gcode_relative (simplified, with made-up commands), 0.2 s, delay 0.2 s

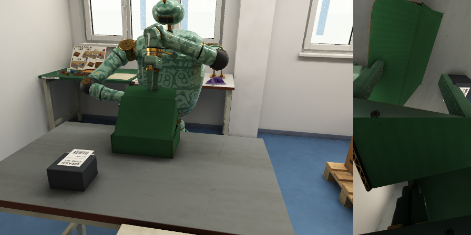R 536 -111 904, 100 -2 -6, 2 100 2, 2. L 532 22 1047, 22 0 -98, 98 1 22, 85. Base. Camera 1554 305 1296, -93 -16 -34, -18 98 2

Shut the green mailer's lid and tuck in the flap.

T1 G91 G1 X0.0 Y0.0 Z0.0 A0.0 B0.0 C0.0 S0.0
T2 G91 G1 X0.7 Y0.0 Z-19.5 A0.0 B-0.1 C-0.1 S84.9
